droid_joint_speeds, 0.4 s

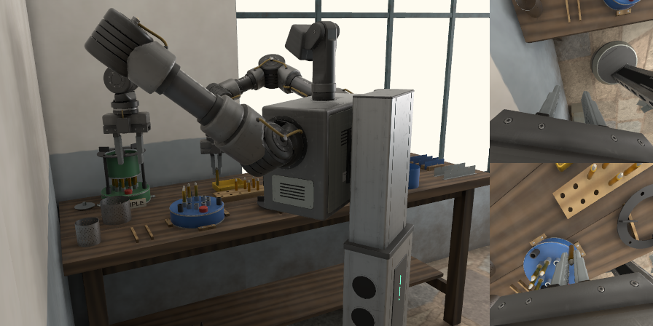R joints 115 14 -119 94 -66 23 37, 551 -136 152, 0 0 -100, -75 -66 0, 10. L joints 149 43 -129 116 -79 38 99, 431 350 320, 0 0 -100, -80 -61 0, 41. Torso joints 681. Base. Camera -462 1057 582, 58 -78 -25, -81 -59 -3

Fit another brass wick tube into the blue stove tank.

[0.01, -0.56, 0.01, -0.39, 0.07, 0.22, -0.39, 1.00, 0.00, 0.00, 0.00, 0.01, 0.00, 0.00, 0.00, 0.63, 0.002, 0.000, 0.000, 0.000]
